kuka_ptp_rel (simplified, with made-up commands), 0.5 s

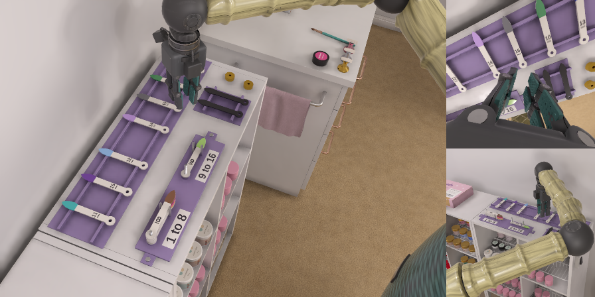R joints 104 30 84 93 103 91 -97, 778 -42 84, -1 0 -100, -35 -94 0, 24. Torso joints 558. Camera 289 515 862, 33 -51 -79, -77 -63 9

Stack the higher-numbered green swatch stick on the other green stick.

PTP_REL {A1 -3.62, A2 0.53, A3 0.81, A4 -9.66, A5 -2.92, A6 0.71, A7 -42.80}
